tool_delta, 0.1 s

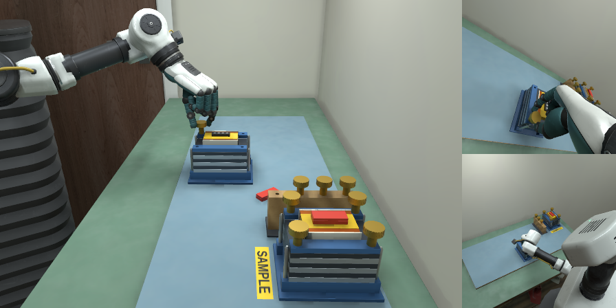R -70 277 790, 0 100 0, 96 0 -29, 5, tips 5 32 125, 26 59 126, 7 45 70, -10 42 62, -21 40 56. Base. Camera 398, -1 41 91, 100 1 0

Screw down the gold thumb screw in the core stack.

R500500500500500500495t513512496i494488494m500500499r500500500l500500500 B500500500
